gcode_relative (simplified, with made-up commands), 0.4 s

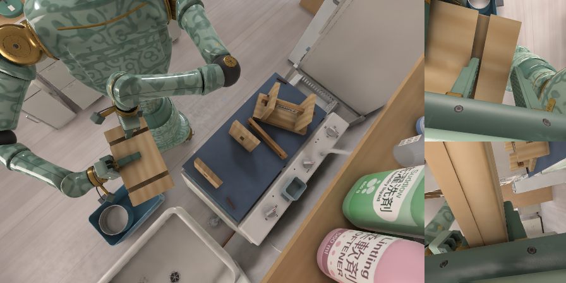R 448 -98 1088, 0 100 0, -2 0 -100, 26. L 344 -96 1113, 0 -34 -94, -100 0 0, 47. Base. Camera 672 12 1776, -23 20 -95, 45 89 7

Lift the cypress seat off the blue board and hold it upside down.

T1 G91 G1 X0.0 Y0.0 Z0.0 A0.0 B0.0 C0.0 S15.8
T2 G91 G1 X29.3 Y24.0 Z36.0 A-0.7 B-1.0 C11.3 S55.1
